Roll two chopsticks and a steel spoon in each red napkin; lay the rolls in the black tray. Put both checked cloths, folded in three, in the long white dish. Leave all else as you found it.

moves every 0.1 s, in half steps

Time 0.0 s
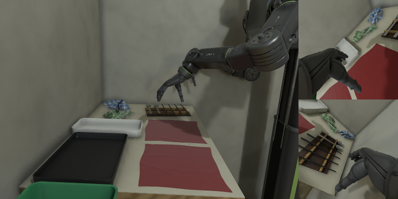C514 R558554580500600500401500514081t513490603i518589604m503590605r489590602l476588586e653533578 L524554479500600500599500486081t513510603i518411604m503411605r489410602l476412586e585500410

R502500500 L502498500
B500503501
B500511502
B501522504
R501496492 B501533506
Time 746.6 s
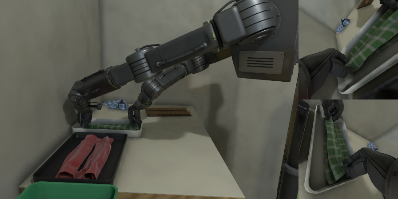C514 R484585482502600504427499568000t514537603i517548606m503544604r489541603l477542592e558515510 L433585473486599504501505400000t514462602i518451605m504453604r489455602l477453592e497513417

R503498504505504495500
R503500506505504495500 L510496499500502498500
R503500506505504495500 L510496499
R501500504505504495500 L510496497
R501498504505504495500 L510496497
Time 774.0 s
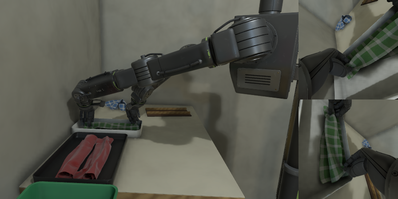C514 R484584487520597517433501574000t514537603i517548606m503544604r489541603l477542592e548509502 L434587481491600500507500400000t513460602i518450606m503450604r489456602l476454592e500519429

hold
hold
L508498497
hold
L508500497
Lm500504499
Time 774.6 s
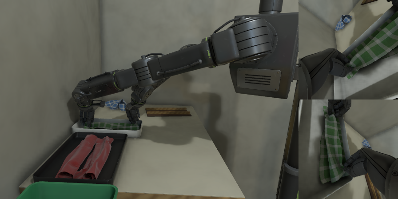C514 R484584487520597517433501574000t514537603i517548606m503544604r489541603l477542592e548509502 L434588481491600499507500400000t513460602i518450606m503450604r489456602l476454592e500519429

L508500497
hold
Li499512495
Lt502488494
hold
L508500497
hold
L508498499i498512496
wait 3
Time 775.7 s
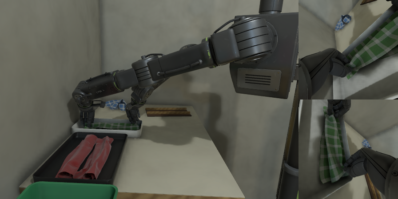C514 R484584487520597517433500574000t514537603i517548606m503544604r489541603l477542592e548509502 L434588481491600499507500400000t512460602i518451606m503451605r489456602l476454592e500519429

L506498497
hold
L506498497500500502500
L506498499500502504500
hold
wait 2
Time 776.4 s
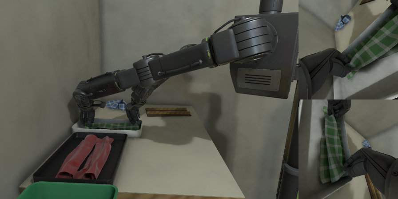C514 R484584487520597517433500574000t514537603i517548606m503544604r489541603l477542592e548509502 L434588481490599499506500400000t512460602i518451606m503451605r489456602l476454592e501519431

hold
L506498501t502493497i499509497m501503499r500499500l500499500
Lt501504501i500503499m501500500r500495500l500496500
L506500503t501513503i500497500m500497501r500492500l501494500
L505498505i500498500m500498501r500494500l500495500
L507498505t501516502i500493500m500495500r500493500l500494500
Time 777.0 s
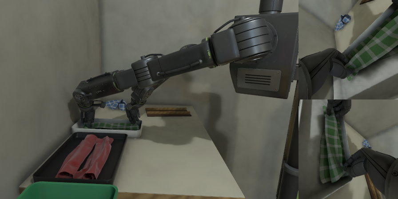C514 R484584487519597517433501574000t514537603i517548606m503544604r489541603l477542592e548509502 L434588482490599499506500400005t512467603i518450605m503449605r489449602l477449592e500519428

Lt501515502i500494500m500496500l500494500
Lt501513501i500496500
Lt501510501i500499500
L506500497
hold
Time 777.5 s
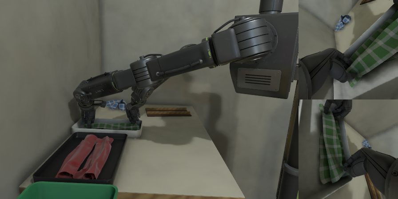C514 R484584487519597517433500574000t514537603i517548606m503544604r489541603l477542592e548509502 L434588483490599499506500400022t513480604i518445605m504445605r489445602l477443592e499520426

Lt500497500i500502500m500501500r500505500l500505500
Lt501488498i500505499m500503499r500506500l500506500
L506496499t502481495i500508497m500505498
L506496499t502485496i500506498m500504499
L504496499t501487496i500506498m500504499r500502500l500502500
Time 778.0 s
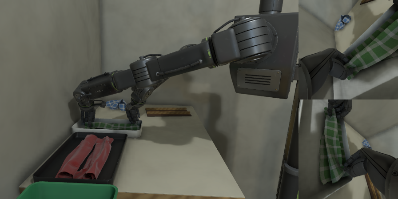C514 R484584487520597517433501574000t514537603i517548606m503544604r489541603l477542592e548509502 L434588482490599499506500400001t514464601i518452603m504450604r489450602l477449592e499520426

L504494497t500494498l500502500e494500483
L507494495t501492497i499506498m500503499r500502500l500502500e489502472
L509496493t501492497i499507498m500503499r500502500l500502500e488502470
Lr500503500l500502500e493502477
L507496493t501491497i500508498m500503500
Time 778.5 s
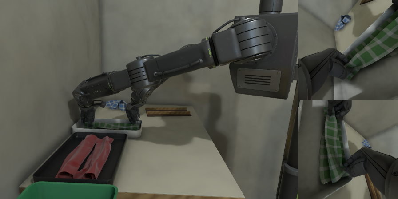C514 R484584487520597517433500574000t514537603i517548606m503544604r489541603l477542592e548509502 L434588482490599499506500400000t513463601i517452604m503453603r489454602l476452592e497520421

L507496493t501490496r500502500l500502500
Li500509497m500503499r500502500
Lt501489496i499510497m500504499r500502500l500503500
L507496495
Lt501489495
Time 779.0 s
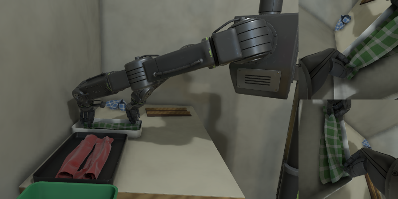C514 R484584487520597517433500574000t514537603i517548606m503544604r489541603l477542592e548509502 L434588481490599499506500400000t513463602i517452605m503454604r489456602l476455592e496520419

Lt502488494i500511496m501505498r500502500l501502500
Lt502487494
hold
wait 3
L508496497
hold
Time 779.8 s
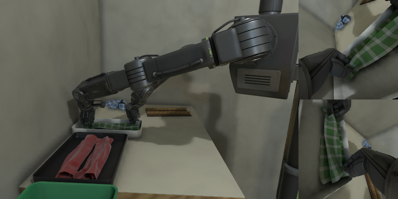C514 R484584487520597517433501574000t514537603i517548606m503544604r489541603l477542592e548509502 L434588481490599499506500400000t514463602i519453605m504454604r489458602l477457592e495520418

hold
hold
hold
L506496499502498502500
R504498500
R504496500500500502500 L506494499502498502500
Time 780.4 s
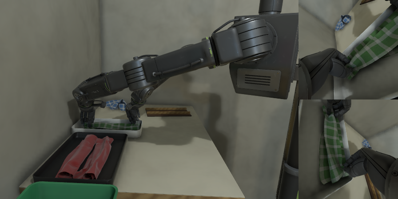C514 R484584487520597517433501574000t514537603i517548606m503544604r489541603l477542592e548509502 L434588481489599500507501400000t514463602i519453605m504454604r489458602l477457592e494520416

L506494501502498502500
R504494500498498502500 L506492501501496504500
R504494500498498502500 L506492501503496506500
R504492499498498504500 L506490501503496506500
R504492499 L506490501505496507500
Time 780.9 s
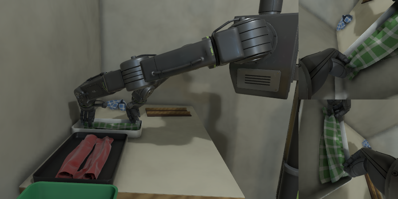C514 R484583487518597516432500574000t514537603i517548606m503544604r489541603l477542592e548508504 L434587481486599501509502400000t514463602i519453605m504454604r489458602l477457592e493519411

R504492500498498504500 L504488500505496507500
R504490500 L504488502505496509500
R504490500498498502500 L504490502503496508500
R504490499 L506490503503496506500
R504490500500498502500 L506488503503496506500
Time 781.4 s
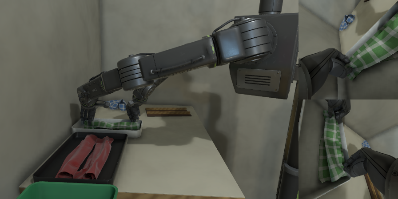C514 R484582486516598515431500573000t514537603i517548606m503544604r489541603l477542592e549507505 L434585482481598504512506401000t514463602i519453605m504454604r489458602l477457592e491518406

R504490500 L504488502505496507500
R504490500500498502500 L504488502505496507500
R504490500 L503488504505496507500
R504488500 L503488504503496506500
R504488500 L503488504503496508500
